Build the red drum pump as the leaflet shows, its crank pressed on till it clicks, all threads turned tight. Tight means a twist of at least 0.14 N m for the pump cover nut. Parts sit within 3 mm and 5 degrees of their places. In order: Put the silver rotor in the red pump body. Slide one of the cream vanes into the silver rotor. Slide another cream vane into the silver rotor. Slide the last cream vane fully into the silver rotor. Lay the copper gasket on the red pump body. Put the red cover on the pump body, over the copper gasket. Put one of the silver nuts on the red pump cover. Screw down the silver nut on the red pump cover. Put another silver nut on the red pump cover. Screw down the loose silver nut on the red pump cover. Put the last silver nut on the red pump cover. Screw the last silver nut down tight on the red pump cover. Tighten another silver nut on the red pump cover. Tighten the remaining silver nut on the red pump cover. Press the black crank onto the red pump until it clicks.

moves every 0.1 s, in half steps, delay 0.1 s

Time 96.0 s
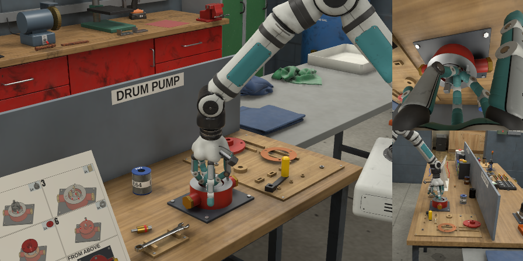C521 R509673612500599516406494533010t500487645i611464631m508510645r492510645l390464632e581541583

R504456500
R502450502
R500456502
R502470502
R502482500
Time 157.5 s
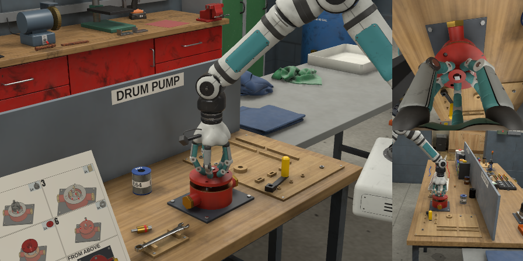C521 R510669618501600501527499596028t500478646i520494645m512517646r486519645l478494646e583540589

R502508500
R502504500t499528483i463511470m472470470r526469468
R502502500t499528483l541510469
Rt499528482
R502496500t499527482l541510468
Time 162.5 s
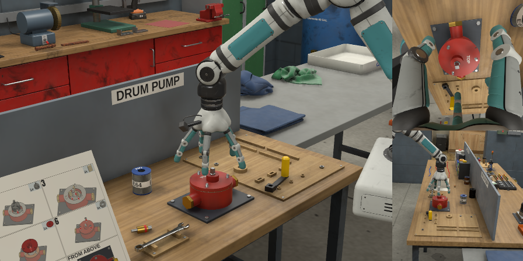C521 R510658618501600501527499596149t500417649i598468640m548566649r452566649l403469641e588537587

Ri510497492l491497493
Rl492497493
R504496506500500502500t500505500m499499500r501499500
R507490534510492520500t500508500m497496500r503496500
R511484564521484538500t500511500m495493500r505493500
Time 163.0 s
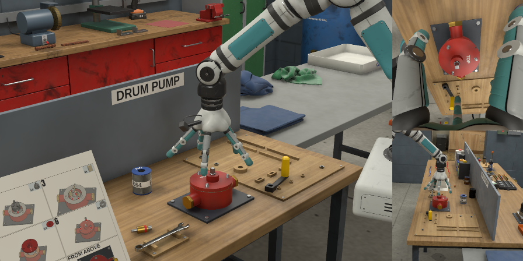C521 R510658618500600501527499596158t500411647i613463629m553573647r447572647l388464630e588537587

R515484580525480542500t500510500m494492500r506492500
R514490588527478536500t500508500m494491500r506491500
R510498594526478524500t500506500m494491500r506491500
R510504600524478512500t500505500m494491500r506491500
R510512602516478498500t500505500m493491500r506491500
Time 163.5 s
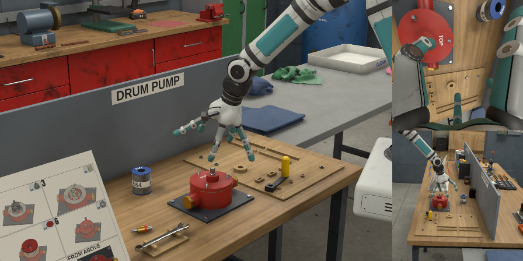C521 R512656640468593520511483598134t500426647i613463629m544561647r456560647l387463629e600532589

R510518600508480486500t500506500m493491500r507491500
R508530596498480474500t500506500m493491500r507491500
R506540592489480466500t500507500m493491500r507491500
R505554580483482464500t500508500m493491500r507491500
R505564566481484466500t500508500m493491500r507491500
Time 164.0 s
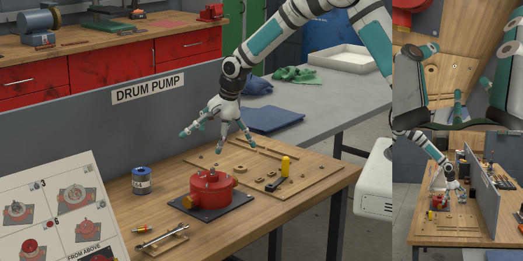C521 R514663667479597516487481597106t500434647i613463629m535547647r466547647l387463629e591542605

R505564550484488474500t500508499m493491499r507491499
R503558532488494484500t500508500m493490495r507490495
R502542516492496492500t500509500m493490491r507490491
R502526506496498496500t500510500m494491489r506491489
R502512502t500511497m494492490r506492490
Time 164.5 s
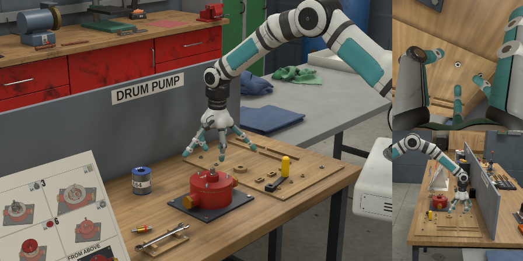C521 R516680679499600500475500597073t500447647i613463629m524533643r476533643l387463629e579562620

Rt500511494m494492494r506492494
Rt500511490m494492497r506492497
Rt500511489m494492499r506492499
Rt500510492m497495500r503495500
Rt500510496m497496500r503496500
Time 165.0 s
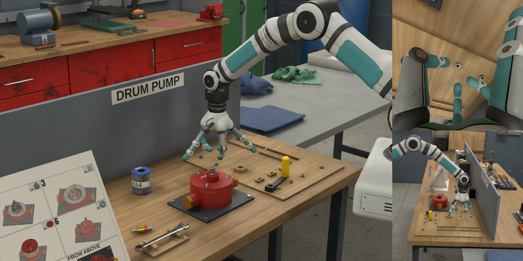C521 R516681680500600500475500597041t500465637i613463629m515521633r485521633l387463629e578563621

R500496498t500508499m498497500r502497500
Rt500507500
Rt500505500
R502498498t500502499m499499499r501499499
Rt500504497i498501502m498497498r502497498l503501503
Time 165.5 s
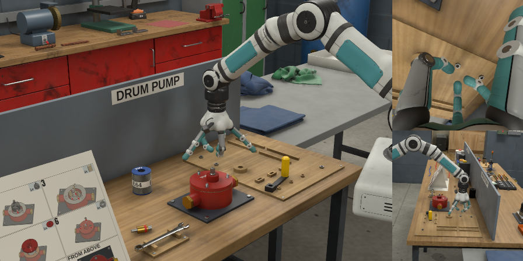C521 R516681679500600500475500597026t500477633i613463629m512516633r488516633l387463629e578563621

Rt500502500i499500500m500500499r500500499l500500501
R502512500m500501500r500501500
R502534500t500500501i501499499
R502546500
R502540500l498500498
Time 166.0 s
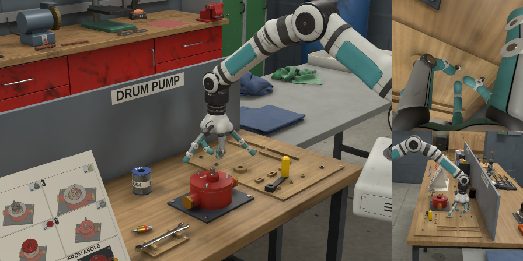C521 R516685679500600500475500597023t500480633i612463629m511516632r489516632l388464630e578565622

R502524500
R502512500l498499498
Rl497499497
Rl498499498
hold
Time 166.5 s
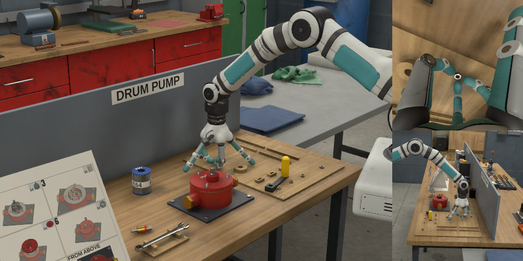C521 R516691679500600500475500597024t500480632i613463629m511516632r489516632l388464630e576568623

hold
Rt500503500m499497500r501497500
Rt500505500m498496500r502496500
hold
Rt500505500m497496500r503496500
Rt500505500m497497500r503497500
Rt500505500m497496500r503496500
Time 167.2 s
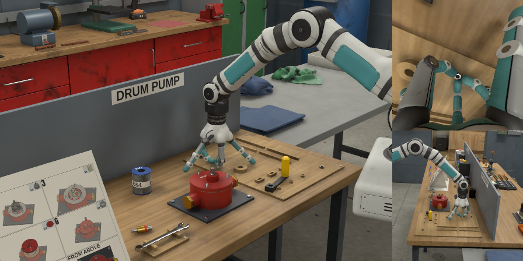C521 R516691679500600500475500597014t500485632i613463629m509512632r491512632l387463629e576568623

Rt500503500m497496500r503496500
Rt500501499m499499499r501499499
Rt500503497i497501502m498498497r502498497l503501502
Ri494502505l506502505
Rt500504497i494502505m498497498r502497498l507502506
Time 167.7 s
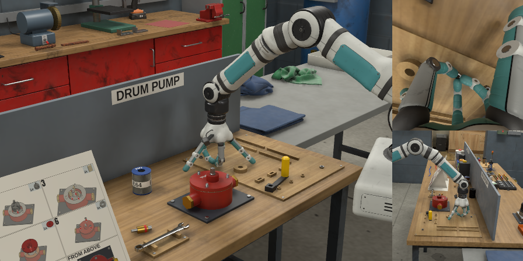C521 R516691679500600500475500597009t500488633i612463630m507510632r492510633l388464630e576568623

Ri494502505l505501504
Ri494502505l502501502
Ri494502505
Ri494502504
R500498498
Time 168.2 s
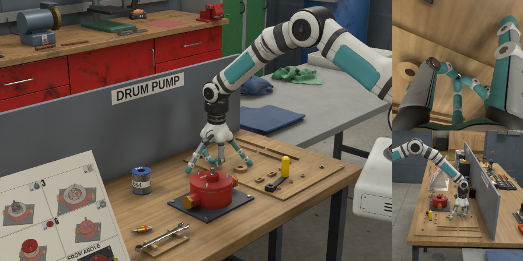C521 R516691679500600500475500597009t500488633i603466637m507510632r492510633l396466637e576568623

R500492498
R502484500i496502502l502500501
R502480500i495502503
R502478500
R502478500r503497497l503501502
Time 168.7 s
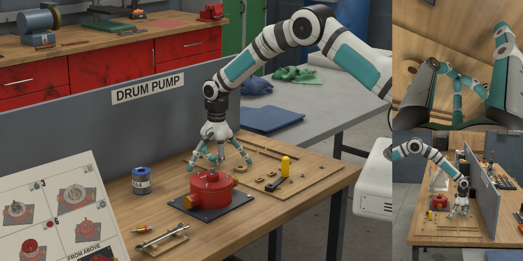C521 R516689679500600500475500597009t500488633i596469641m507510633r492510633l398467638e577567622

R502482500l504502503
R502486498
R502490498
hold
hold
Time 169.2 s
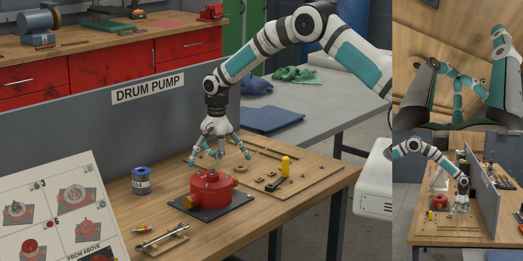C521 R516685679500600500475500597009t500488633i594470643m507510633r492510633l402468641e578565622

R502498500
hold
R500476492500494500500
R498436476500482500500
R497414458500470500500
R497416444500460500500
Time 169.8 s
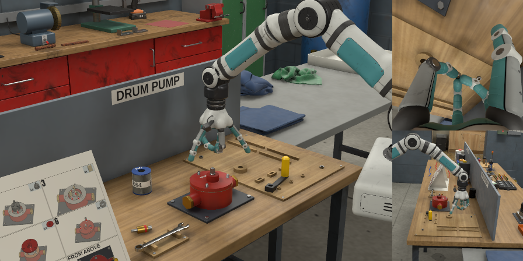C521 R515676676500600500466500594009t500488633i594470643m507510633r492510633l402469641e579561619

R493430430500450500500
R491444418500440500500
R490458408500432498500
R490468402498430498500
R490478400498428500500
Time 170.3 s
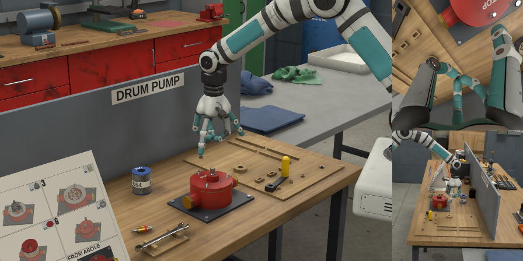C521 R512660654500600501421500562009t500488633i594470643m507510633r492510633l402469641e584546605

R490488400498426500500
R490496398500424500500
R490506398500424500500
R492516402498426500500
R492526406498430500500
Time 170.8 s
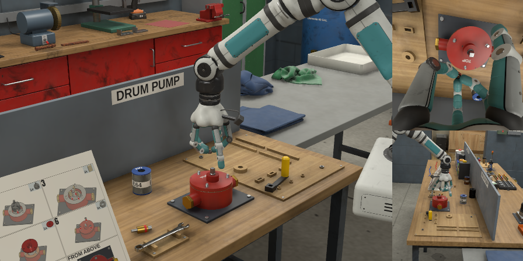C521 R509659626500600501400500495009t500488633i594470643m507510633r492510633l402469641e586539592

R493532418498440500500
R495538434498452500500
R497534456500466500500
R500526476500480500500
R502516490498492500500
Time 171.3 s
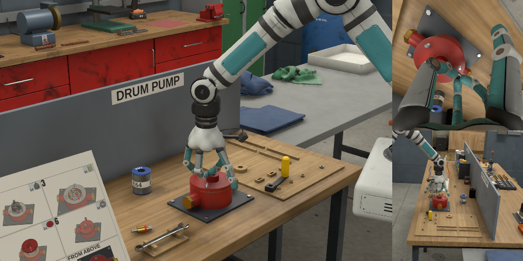C521 R506668608501600501413501450009t500488633i594470643m508510633r492510633l402469641e582540585

Rt500504498m497498498r502496497
R502498500500500502500
hold
hold
R504506502
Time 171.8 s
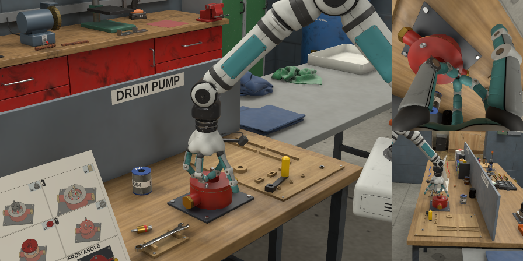C521 R506670607500600500415500448009t500488633i594470643m507510633r492510633l402469641e581541585

R504512502
R504512502
R502508500
R502506500
hold
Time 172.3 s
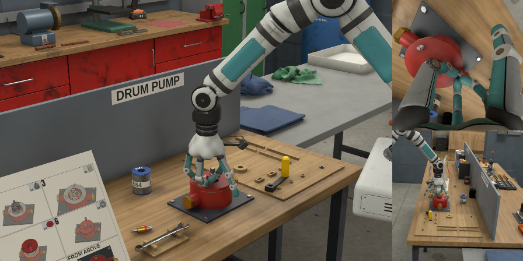C521 R507673607500600500414500448008t500488633i594470643m507510633r492510633l402469641e580542585

R502500500
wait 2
R502500500500530500500
R502500500500560500500
R502500500500572500500
R502502500500572500500
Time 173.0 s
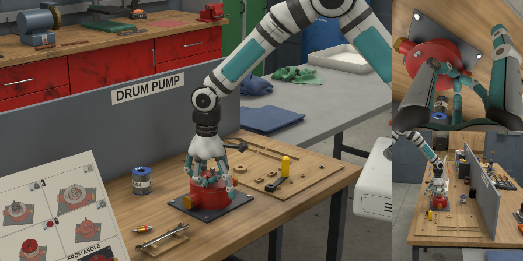C521 R507673607500600500405500468008t500488634i594470643m507510632r492510633l402469641e579542586

R502502500500572502500
R502502500500570502500
R502502500498558500500
R502502500498542500500m499498498r503498497
R502502500500522500500
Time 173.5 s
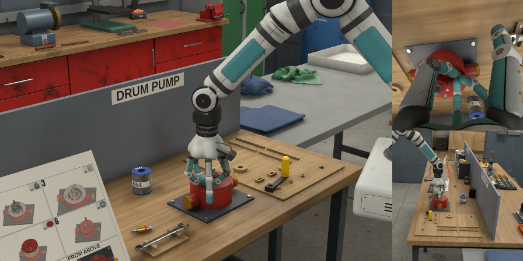C521 R507673607500600500405500531008t500488633i594470643m507510632r492510632l402469641e579542586

hold
hold
Rt500503498m499498499r502498499
R500500500500492500500t500501500m500499500r501499500
R500500500504458500500t500499500m500501500r500501500
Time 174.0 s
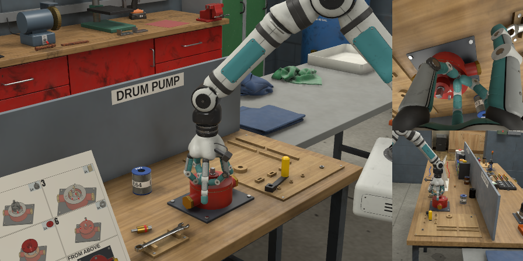C521 R507673607500600500408500539009t500488633i594470643m507510632r492510632l402469641e579542586

R502500500508424502500
R502500500510410502500t500499500m501502500r499501500
R502498502508406500500t500499500r499501500
R502500502508406498500t500499500
R504500500508414496500t500499500
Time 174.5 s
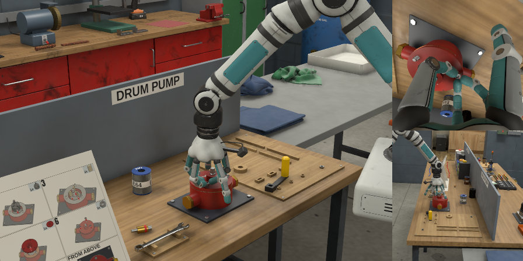C521 R506674607498600506406500466012t500487633i594470643m508512632r491511632l402469641e580542584

R504498500504448498500
R502496500500482500500r500499500
hold
hold
Ri508497495l494498496
Ri509497494r500501500l493497495
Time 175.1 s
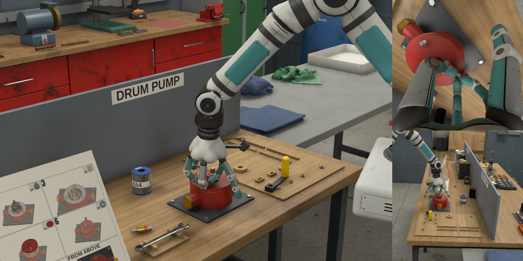C521 R506674607497600508422502438012t500486633i594470643m508512632r491511632l402469641e581541583

R504500502
R504500504
Ri503499498l497499498
Rt500499500
hold
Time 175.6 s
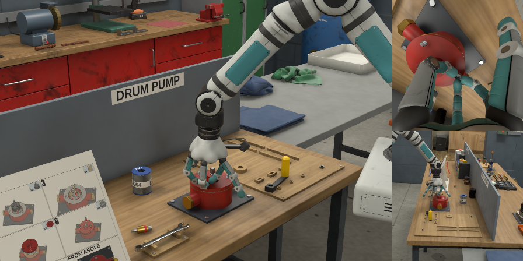C521 R507674607497600508422502438013t500486633i602467637m508512632r491512632l395466637e581541584

Rl499500499
R502498500500502500500t500504500i509497493m499497500r502498500l493498494
R502498500500504500500t500505500m498496500r503496500
R502498500500524500500t500505500
R502498502500562500500t500501499m500500499r500500499
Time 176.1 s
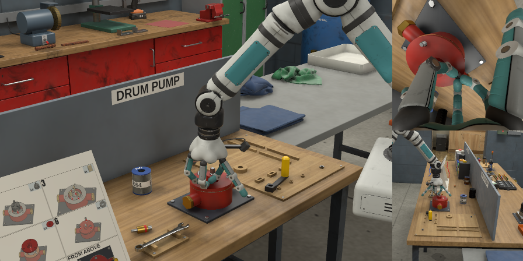C521 R507674607497600508419503441009t500488634i612463630m508510633r493511633l388464630e580541584

R502500502500586500500t500503496i499500500m498498497r501498497l501500500
R502500500500594500500t500504496i498501502r501497496l503501502
R502500500500594500500i497501503m496497497r502497498l504501504
R502500502500594500500i497501503r502496497l503501502
R502498502500594500500t500505497i496501503m496496497r503495497l502501502
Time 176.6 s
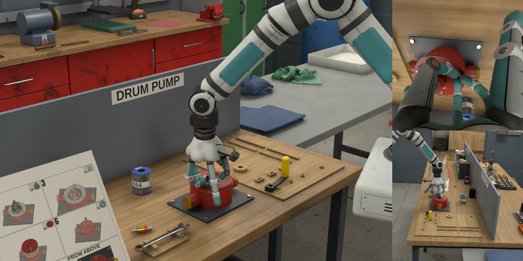C521 R507674607504600508402503519009t500488632i609465633m508510632r493511632l393465634e578543584

R502498502500594500500i496502504m495496497l503501502
R502500502500574500500t500506496i496502503m495496496r503494496l506502505
R502500502500534500500i495502504m494495495l504501503
R502500502500508502500t500507495r504494495l502501501
hold
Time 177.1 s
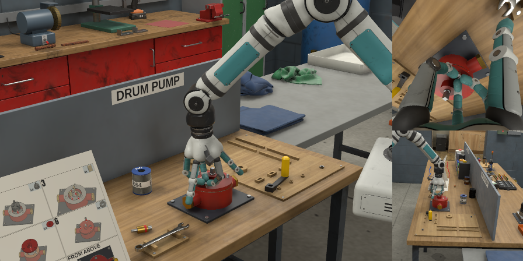C521 R507674607508600504430503572009t500488633i601468640m508510633r493511633l399467639e576545585

Rl501500500
R502500502500498500500t500503498m497498498r502497498l498499499
R502500502500496500500t500499500m500499500r500499500
R502500502500474500500m500501500r500501500
R504500502500436500500t500499500m501501500r499501500
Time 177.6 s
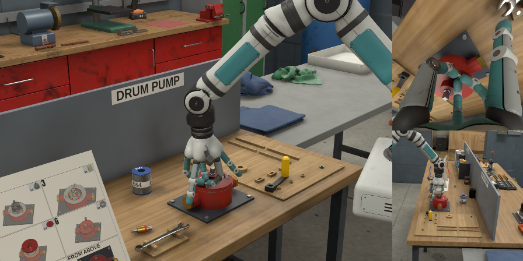C521 R507674607508600504428503570009t500488633i600468640m508510633r493510633l402468642e576545585

R504498500500412500500t500499500m501502500r499502500
R504498500500406500500t500499500
R502498500500406502500t500498500i502499499l497499498
R502498500500406500500i506498496l493498495
R504498502500406500500i506498495
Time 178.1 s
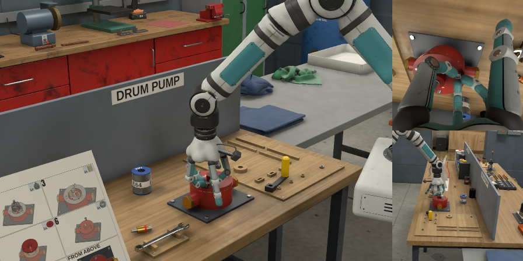C521 R507674607502600509400502494013t500486633i601467639m509511633r492512633l401468640e578543584

R502498502500404500500i506498495l495498496
R504498502500426500500i507498494m499500500l495498496
R504498500500466500500i508497493r500499500
Rl496499497
Ri506498495l496499496
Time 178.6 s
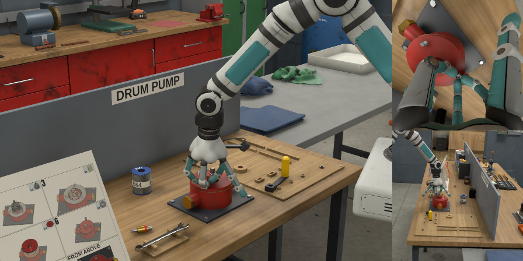C521 R507674607497600508422503438013t500485633i608465633m509512633r492512633l393465634e580541583

Rl496499496
Rt500503500m498497500r502497500l495499496
R502498502500504500500t500505500m497496500r503496500
R502498502500526500500t500505500m497496500r503496500l498499498
R502500500498562500500t500501500m499499499r501499499
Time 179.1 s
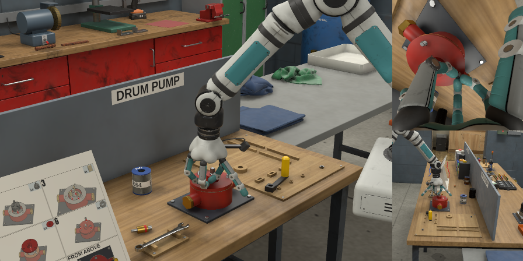C521 R507674607497600509419503441009t500488633i613463629m508510634r493510634l387464629e580541583

R502502500498586500500t500503497i499500501m497497497r502497497l501500501
R502502502500594500500t500504496i496501503m497497496r502496496l505502504
R502500502500596500500i495502504r502497497l506502505
R502500502500596500500t500504497i495502504l506502505
R502500502500596500500i494502505l505502504
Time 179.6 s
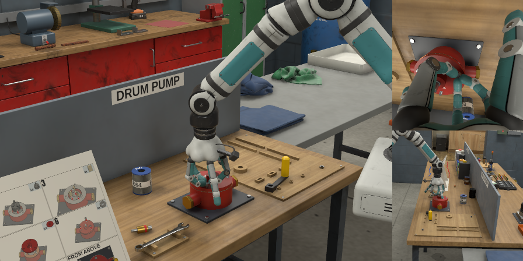C521 R507674607504600507402503519008t500488633i608465633m508509633r493510633l392465633e578543584

R502500502500594500500t500505496r502496497l506502504
R502500502500572500500i494502505m496496497l506502504
R502500502500534500500t500506495i494502504m496496496r503495496l506502504
Ri494502504l505501503
Rt500507495i494502504m496495496l505502503
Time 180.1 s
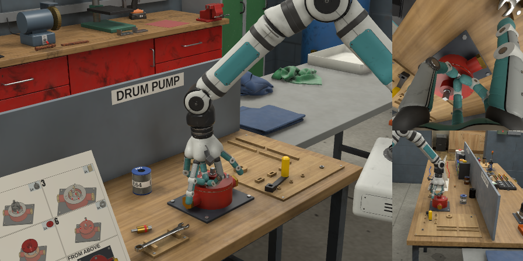C521 R507674607508600504430503572008t500487633i601467639m507509633r493510633l400468639e576545585

Rt500507494i494502504r504494495l506502503
Rt500504497i498501501m498498498r502497498l501501501
R502500500500498500500t500499500i503499498m500499500r501500500l497499498
R502500500500476500500m500501500r500501500
R502500500500438502500t500499500m501501500r499501500
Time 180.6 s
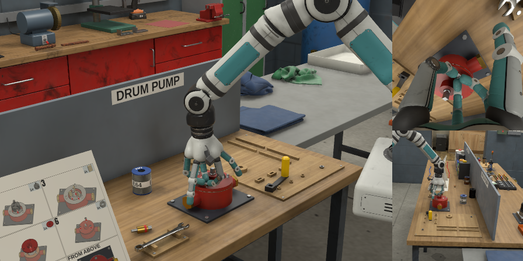C521 R507674607508600504428503570009t500487633i597469641m508509633r493510633l403469640e576545585

R504498500500412502500t500499500m501502500r499502500
R504498500500404500500t500498500
R504498502500404500500t500499500m501501500r499501500
R504498502500406500500
R504498500500406500500i505498496l495498497
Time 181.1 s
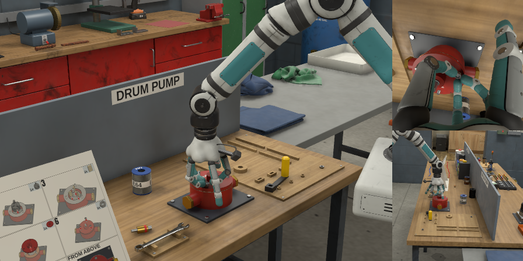C521 R507674607502600508400503493013t500485633i599468640m509511633r492511633l401468639e578543584

R502498500500406500500i508497494l492497495
R502498502500428500500i510497492l490497493
R502498502500466500500i508497493l492498494
Ri506498495l494498495
hold
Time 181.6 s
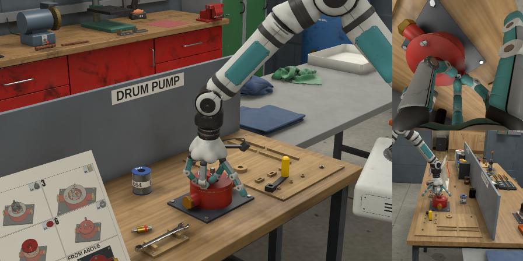C521 R507674607497600508422503438013t500485633i609464632m509511633r491512633l390465632e580541584

hold
R502498500500502500500t500504500i501500499m497497500r503497500l499499499
R502498500500510500500t500505500m496496500r503496500
R502498500500544500500t500505500r503496500
R502498502500578502500t500501499m499499498r501499498
R502502502500592500500t500503497i498500502m497497496r502498497l501501501
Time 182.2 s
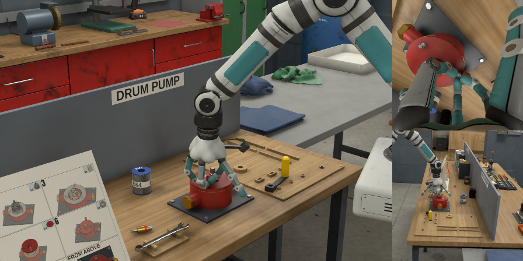C521 R507673607498600509413503450008t500488634i612464629m508510635r493509634l387463629e580541583

R502502500500594500500t500504496i496501504r502497497l503501503
R502500500500594500500i494502505l504502504
R502500502500596500500t500505496i494502505r503497497l505502505
R502500502500596500500i494502505m496496497l505502504
R502500502500588502500t500506495i494502505m496496496r503496496l505501504
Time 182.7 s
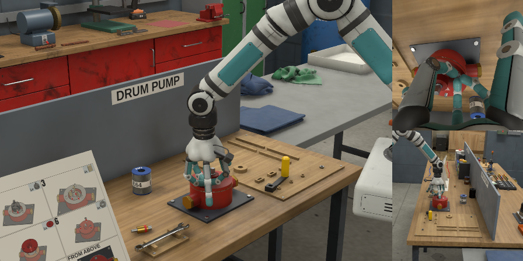C521 R507674607506600507407503537008t500487633i607465634m508510633r493509633l391465633e577544584

R502500502500554502500i494502505m496495496l505501504
Rt500507495i494502504r504495496l506502505
hold
hold
Rt500504497i501500499m497497498r502497498l499500499
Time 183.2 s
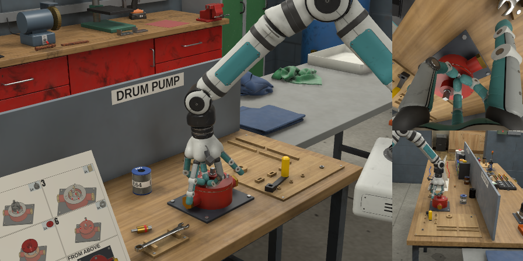C521 R507674607508600504430502572008t500487633i599468640m508510633r493509633l399467639e577544585

R502500500498490500500t500500499i502499499m500499500r500500499l497499498
R502500500498456500500t500499500m500501500r500501500
R502500500500422500500m501501500r500501500
R504498500500406500500t500498500r499502500
R504498500500404500500m501501500
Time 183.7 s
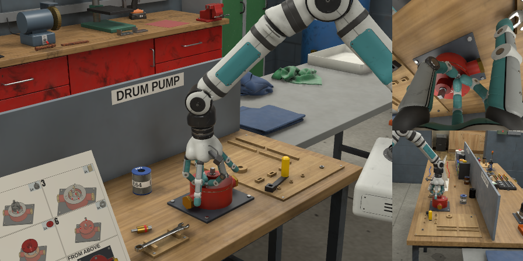C521 R506674607506600506412503547010t500487633i601467639m508510633r493510633l397467638e577544584

R504498500500406502500t500499500m501501500
R504498500500406502500i505499496l496499497
R504498502500406500500i508498494l495498495
R502498502500412500500i508498493
R502498502500446500500i508497493m500500499l496499497
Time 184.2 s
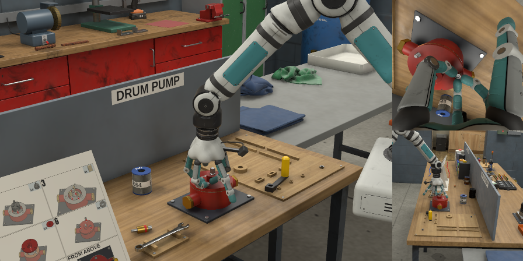C521 R507674607499600508409502459013t500485633i604466637m509511633r492511632l394466636e580542583

R502498502500482500500l495499496
R502498500i504499497l496499496
Ri504499496l496499497
Rt500502500m499499500r501499500l495498495
R502498502500502500500t500505500m497497500r503496500l496498496
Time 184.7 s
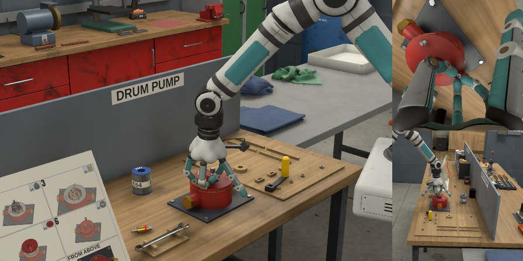C521 R506674607497600508421502438013t500485633i610464632m509511632r492511632l391465633e580541584

R504498502500510500500t500505500
R502498500500544500500t500505500m497496500r503496500
R502500500500578500500t500502498m498499498r501498498
R502502500500592500500t500503496i497501503m497497496r502497496l504501503
R502502500500594500500i495501504l505502505
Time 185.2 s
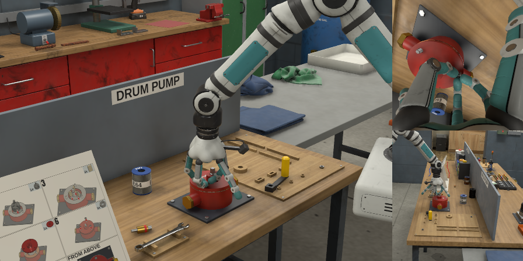C521 R506673607500600509406503466008t500488634i612464629m508510634r493510634l388463629e580542583

R502500502500596500500i494502505l505502504
R502498502500596500500t500505497i494502505r503497497l506502505
R502498502500594500500i494502504l506502505
R502498502500586500500t500506496i494502505m497496497r504496496l506502505
R502498500500554500500i494502504m497496496l506502504
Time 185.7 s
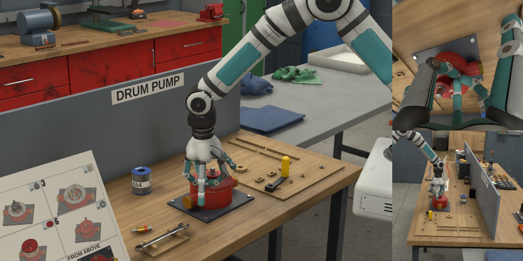C521 R507674607507600506415503553009t500488633i605466635m508510633r493510633l395466636e577544584

Rt500506495i494502504m496495496r504495495l505502504
R502498500500502502500t500507495i494502504m496495495l505502503
Ri493502504l505502503
Ri493502504l503501501
Rt500505496i496501502m497496496r503496496l501500501
